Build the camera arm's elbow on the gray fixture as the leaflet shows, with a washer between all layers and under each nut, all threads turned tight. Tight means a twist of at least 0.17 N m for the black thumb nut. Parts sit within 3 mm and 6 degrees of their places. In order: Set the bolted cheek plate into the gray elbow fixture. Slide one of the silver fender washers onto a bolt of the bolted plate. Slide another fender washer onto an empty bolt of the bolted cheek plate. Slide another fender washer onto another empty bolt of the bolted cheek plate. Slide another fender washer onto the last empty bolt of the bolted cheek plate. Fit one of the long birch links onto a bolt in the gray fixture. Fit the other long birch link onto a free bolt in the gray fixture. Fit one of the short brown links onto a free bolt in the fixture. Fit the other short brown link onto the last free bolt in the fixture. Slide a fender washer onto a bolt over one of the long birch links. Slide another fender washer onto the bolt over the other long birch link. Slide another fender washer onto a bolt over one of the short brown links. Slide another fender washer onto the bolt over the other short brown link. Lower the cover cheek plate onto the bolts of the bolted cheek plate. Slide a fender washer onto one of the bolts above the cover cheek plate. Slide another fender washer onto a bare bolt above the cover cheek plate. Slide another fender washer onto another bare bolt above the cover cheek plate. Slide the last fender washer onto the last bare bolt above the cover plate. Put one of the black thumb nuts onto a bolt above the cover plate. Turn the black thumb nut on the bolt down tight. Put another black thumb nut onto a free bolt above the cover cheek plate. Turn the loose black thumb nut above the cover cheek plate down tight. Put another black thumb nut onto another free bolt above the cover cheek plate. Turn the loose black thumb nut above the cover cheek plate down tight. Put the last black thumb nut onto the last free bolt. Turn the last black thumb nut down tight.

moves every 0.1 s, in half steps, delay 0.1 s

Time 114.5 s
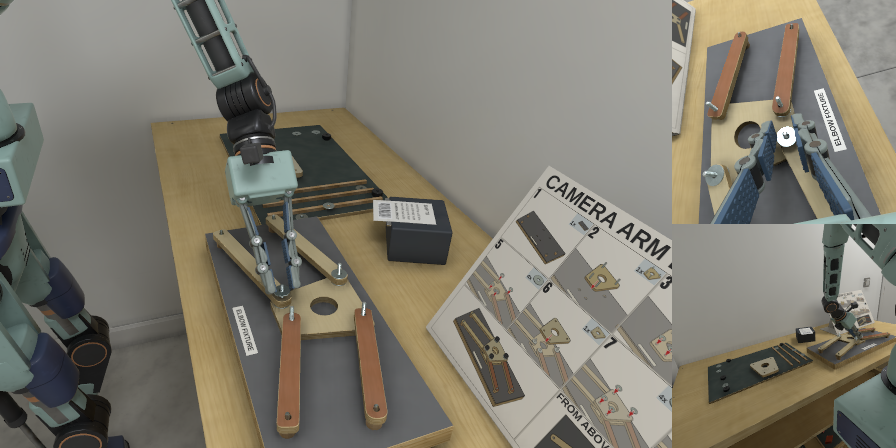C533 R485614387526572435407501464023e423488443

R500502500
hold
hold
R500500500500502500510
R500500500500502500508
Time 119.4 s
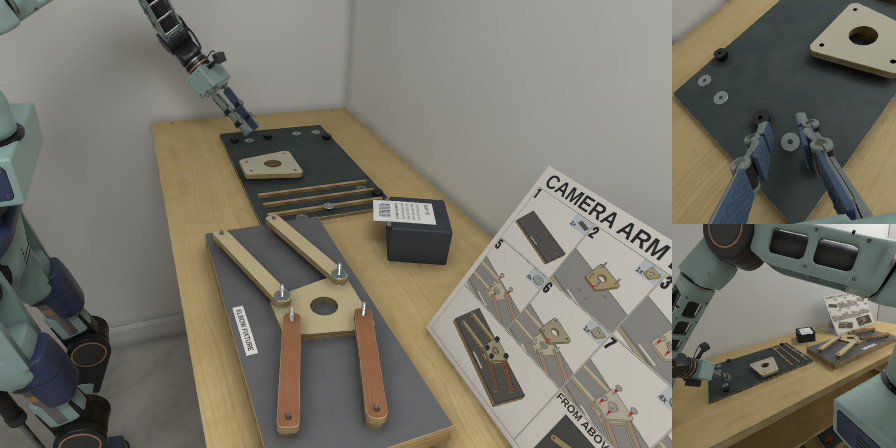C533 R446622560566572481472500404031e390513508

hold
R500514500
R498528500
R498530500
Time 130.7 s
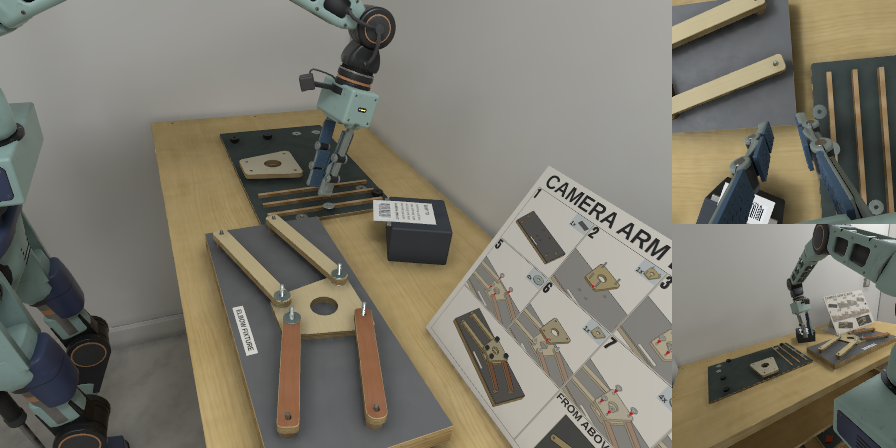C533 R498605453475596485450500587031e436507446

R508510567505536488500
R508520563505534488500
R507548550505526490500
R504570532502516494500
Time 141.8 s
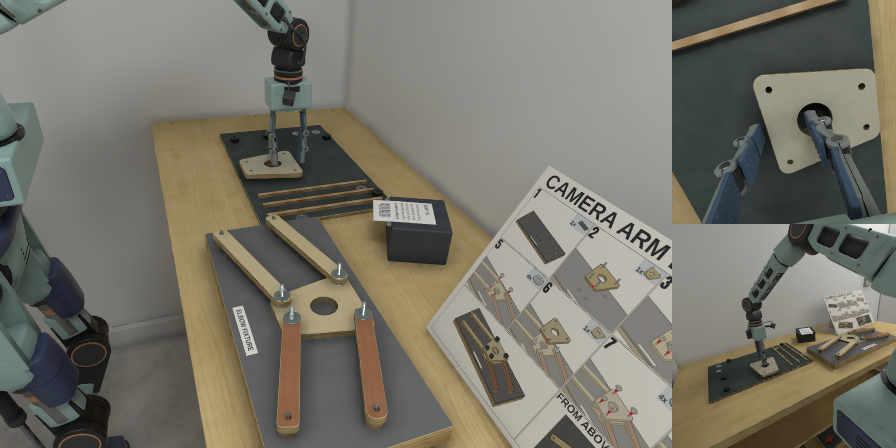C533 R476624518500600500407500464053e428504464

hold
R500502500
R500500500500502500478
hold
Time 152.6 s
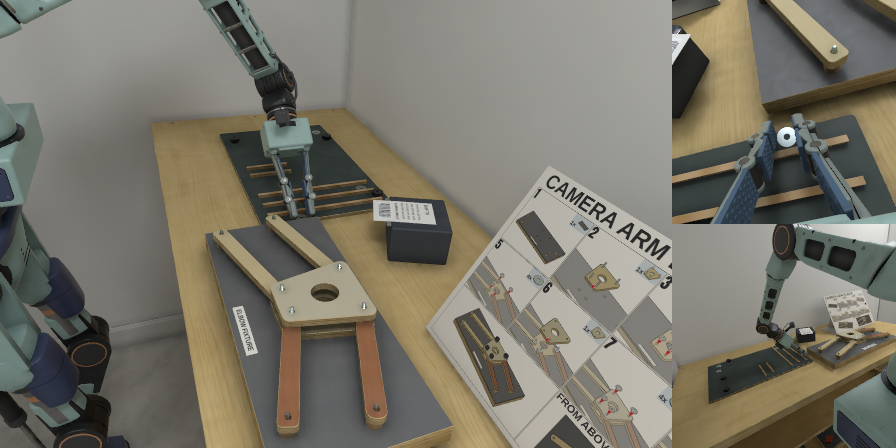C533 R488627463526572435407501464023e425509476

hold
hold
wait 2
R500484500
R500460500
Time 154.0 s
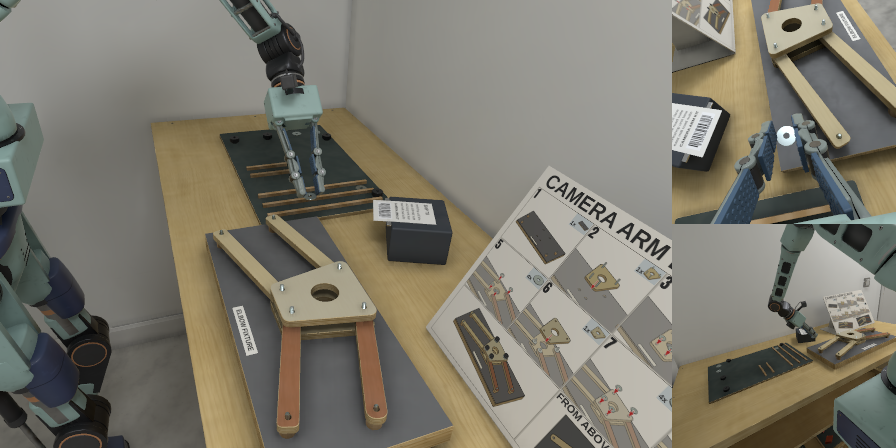C533 R493605444525572435407500464023e420492464

R530500402
R530502404
R530502404
R530500406
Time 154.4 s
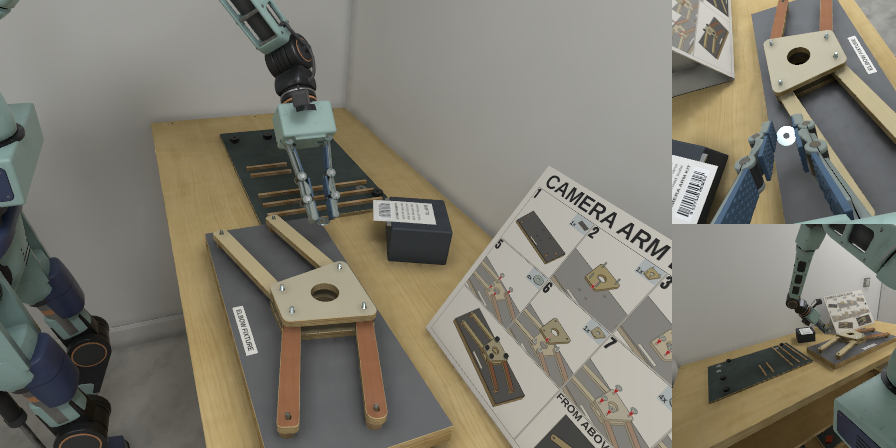C533 R500605422525572435407500464023e423491455

R527500409
R525502419
R517508447
R509512475
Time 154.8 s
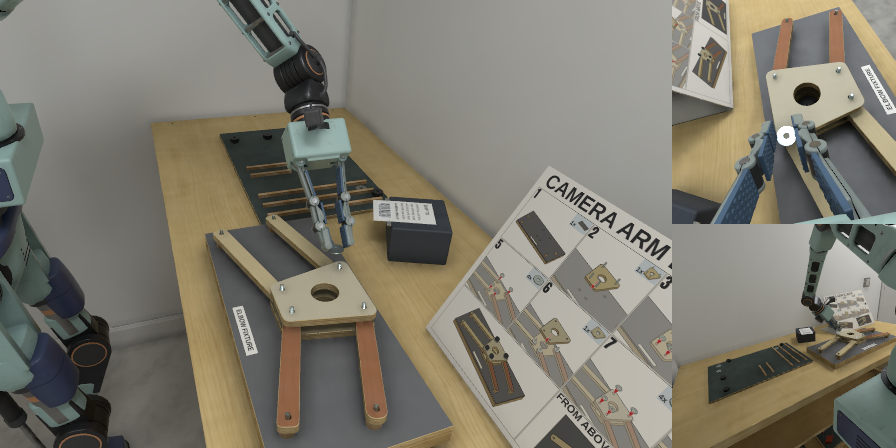C533 R505606404525572435407500464023e426493447

R502510492
R500504498
R500500500500502500500
R500500500
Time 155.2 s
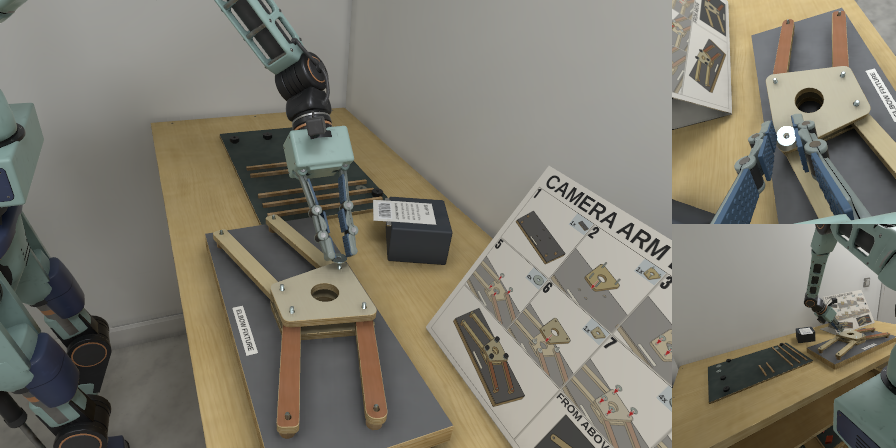C533 R506607402525572435407500464023e428494446

R500500500500500500500
R500500500
R500500500
R502504500
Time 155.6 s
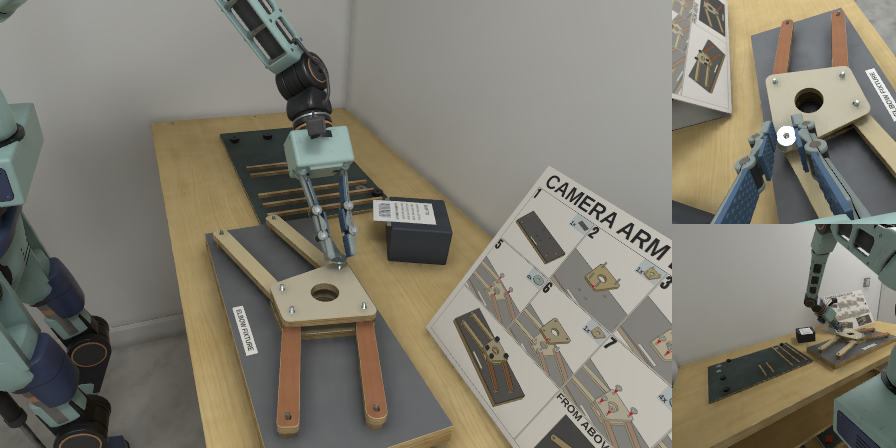C533 R506607402525572435406501465023e428494446

R502506498
R502508498
R502508498
R500510500
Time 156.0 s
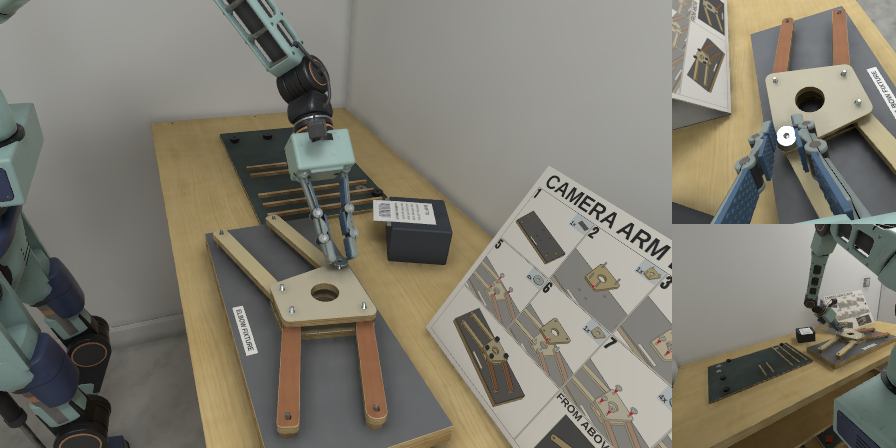C533 R506609401525572435406501465023e428495446

R500510500
R500510500
R500510500
hold
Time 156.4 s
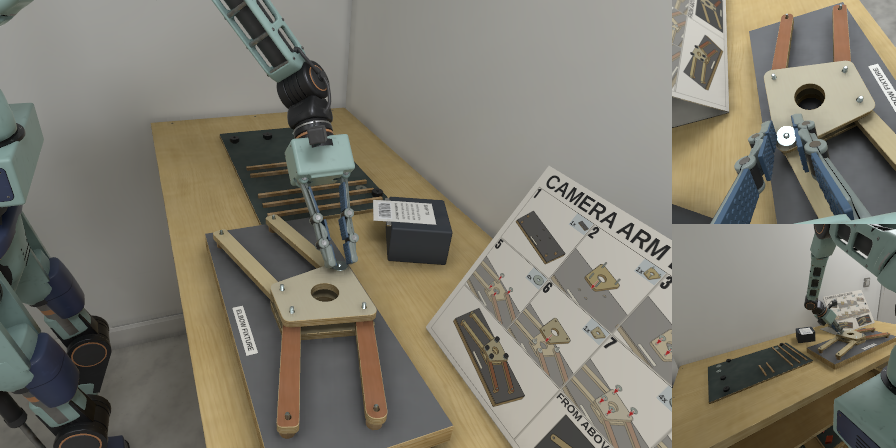C533 R506611401525572435406500465023e429496446

R500502500
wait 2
R500500500500500500510
R500500500500500500508
hold
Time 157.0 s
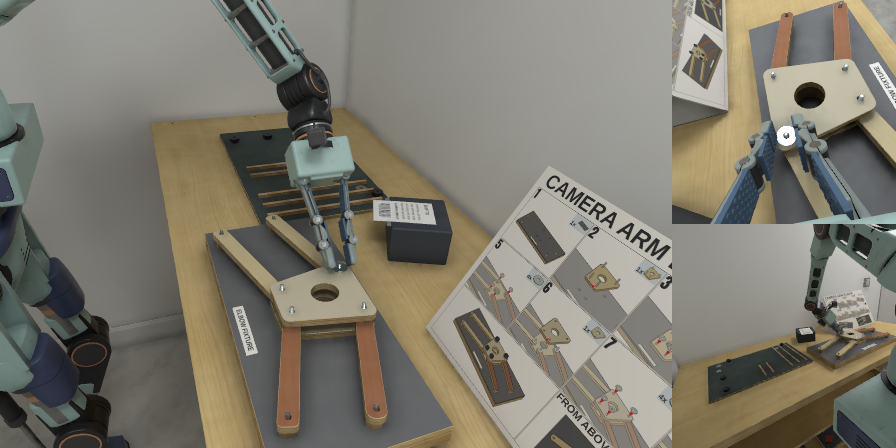C533 R506612401525572435407501465023e430497446

hold
R500490502
R500468502
R496460526500496500500
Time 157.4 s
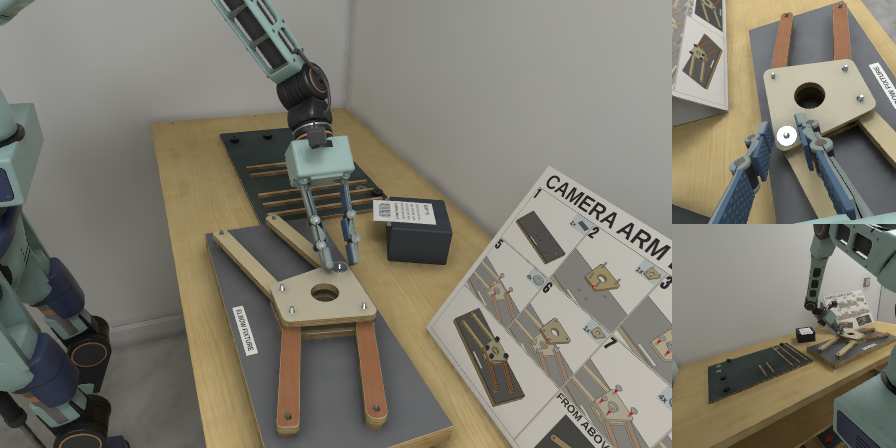C533 R506611401525572435407500465031e429496446

R488474565500488500500
R484490597500480500500e474476533
R482496607500478500500
R482498605500480500500
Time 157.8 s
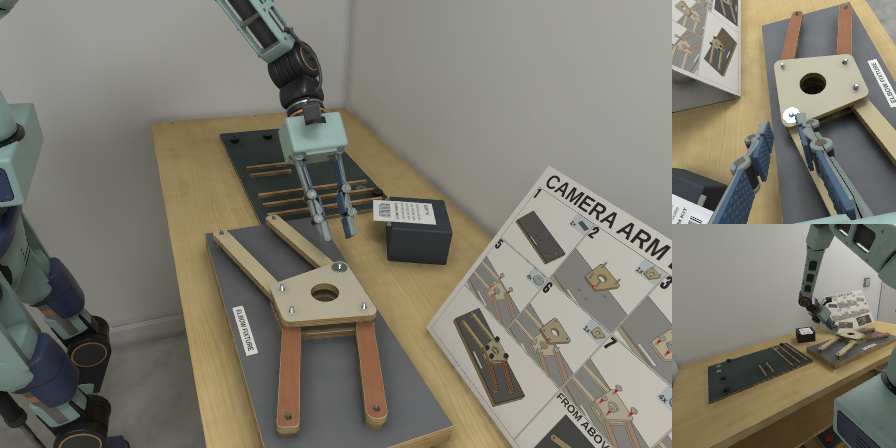C533 R504605414531572437410501457031e424490450

R482500607500480500500
R482502607500480502500
R482502605500480502500
R484500605500480500500
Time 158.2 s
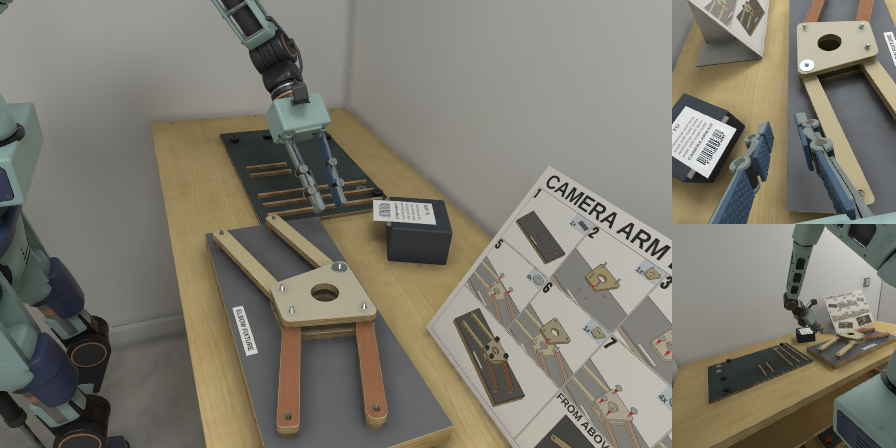C533 R500605437540572443418501443031e419488459

R484500607500478500500
R482500605500478500500
R482502605500480500500
R482502605500480500500
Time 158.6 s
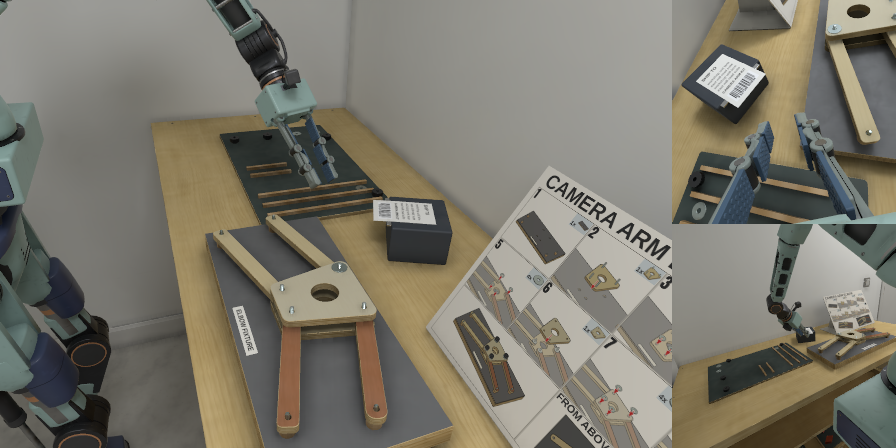C533 R497605460549572450428500431031e414488467

R482502607500478500500
R482500607500478500500
R482500605500480500500
R484500607502480500500
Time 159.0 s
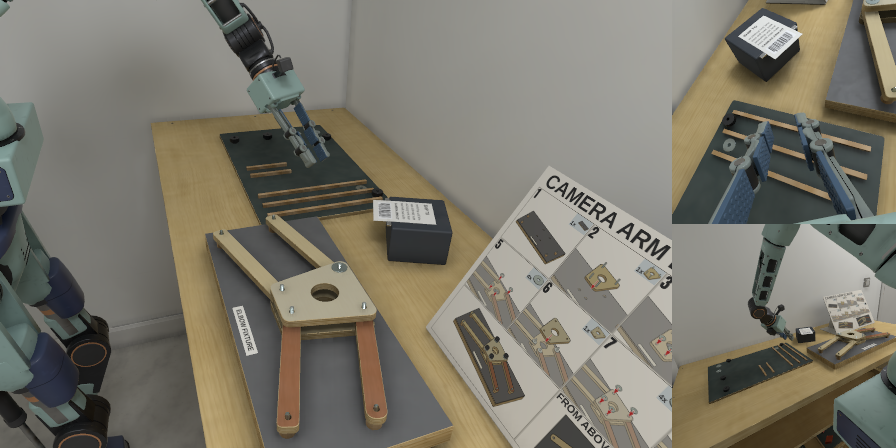C533 R493605483556571458440500420031e410489475

R484500605502478502500e493514524
R482502607500478502500e495518526
R482502605500480500500
R482500607500478498500
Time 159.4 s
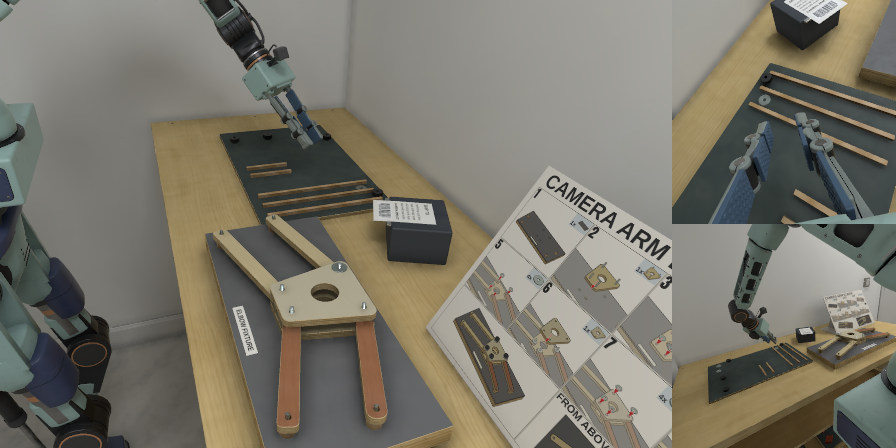C533 R489605507561572467453500412031e408493481

R482500607502478500500
R482500607502478500500
R484500605500478500500
R482500607500478500500
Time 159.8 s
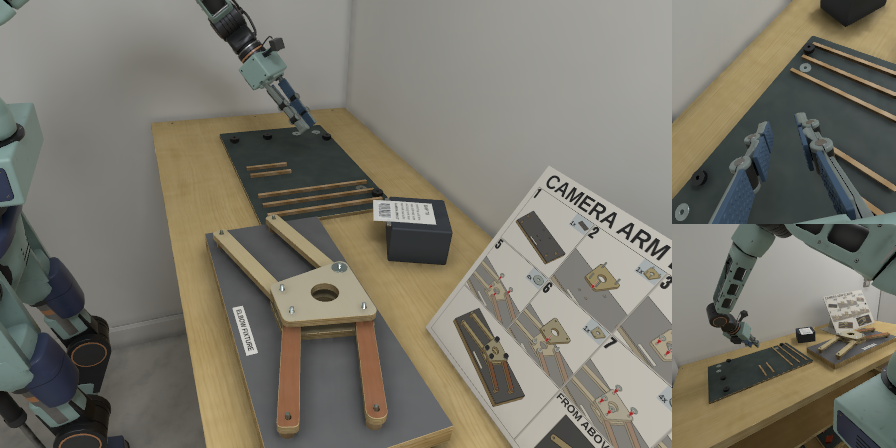C533 R485605530565572477467500406031e406498488

R482500607502478500500
R482502607502478500500
R482502607502478498500
R482510603500480498500
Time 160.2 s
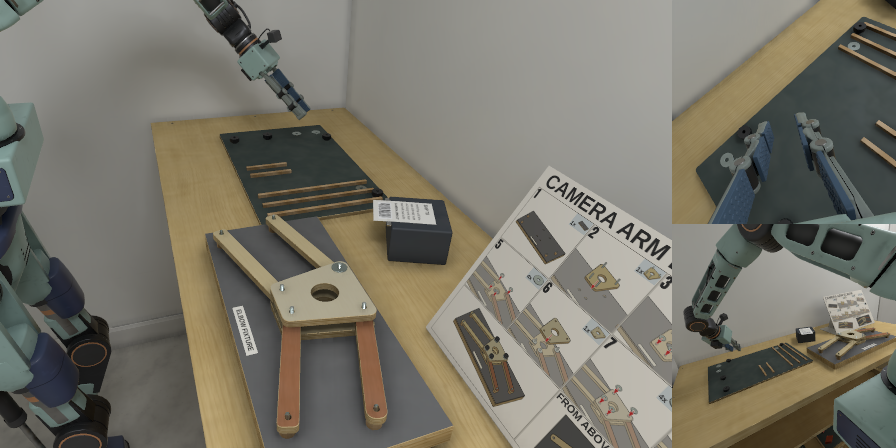C533 R481605553568572488482500402031e404505496

R484522597500480500500
R487548577502484500500
R494574542502490498500
R499576514
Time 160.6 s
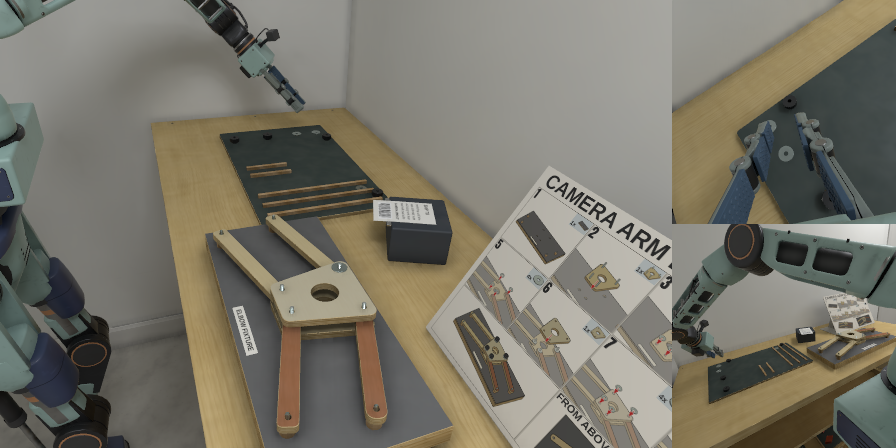C533 R477611574569572497496499400031e402518504

R500554504
R500530500e508518498
R500512498e508506496
R502504498
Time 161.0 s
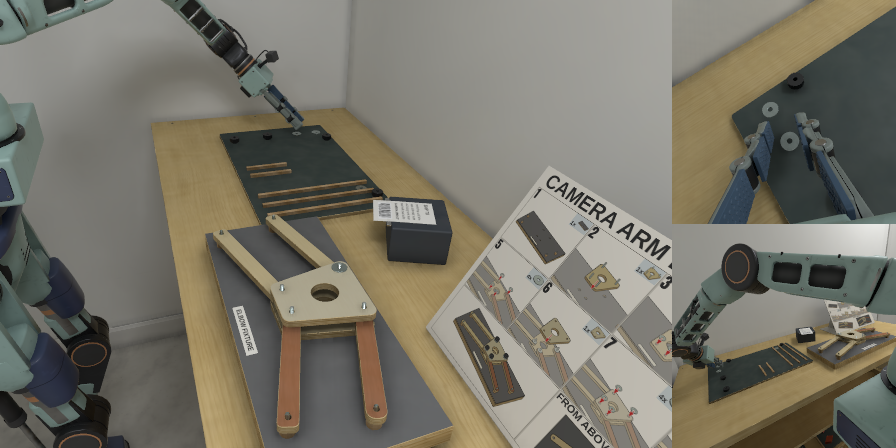C533 R477623576570572498498500400031e402527507

R500500500
hold
hold
hold
hold
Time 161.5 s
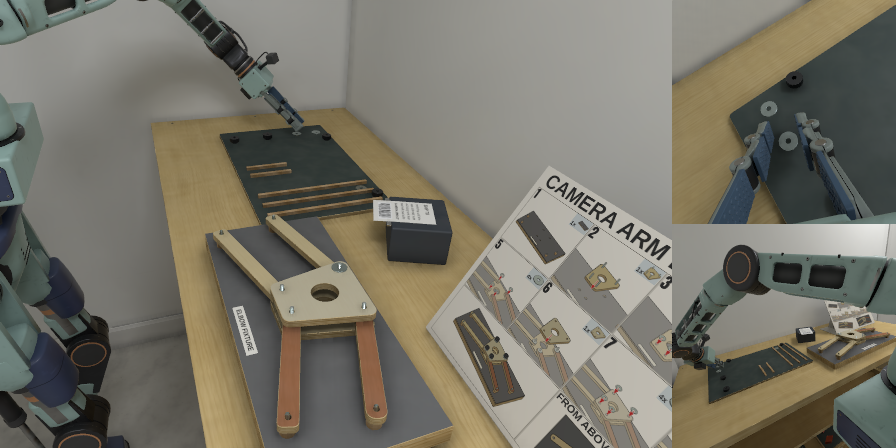C533 R477623576570572498498500400031e402527507

R500510500
R498520500
R498524502
R498518502
R500510500
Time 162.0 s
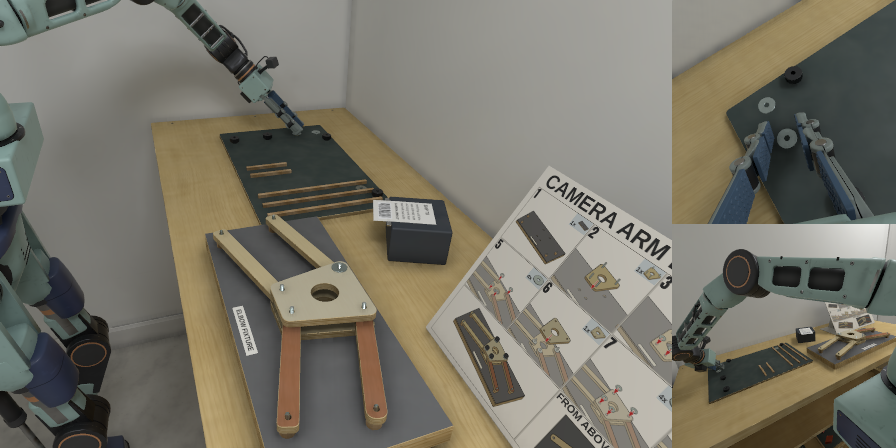C533 R477627576570572498498500400031e402530507

hold
R500506500500500502500
hold
hold
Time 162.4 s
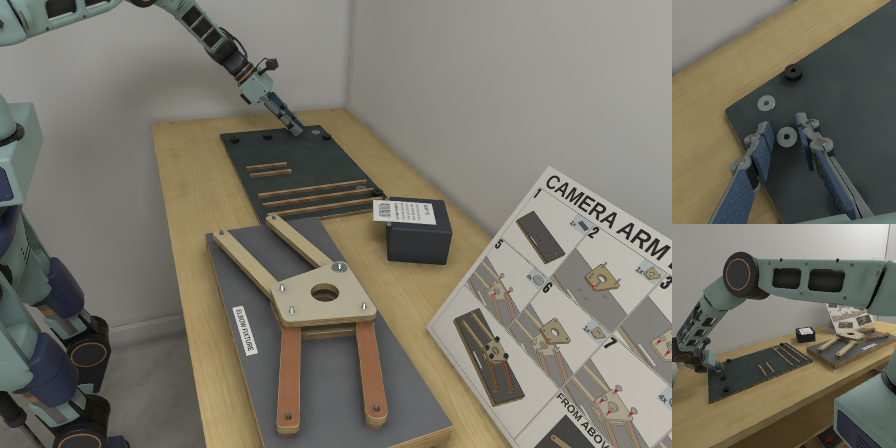C533 R477627576570572498498500400031e402530508

R500504500
R500504500500500500492
hold
hold
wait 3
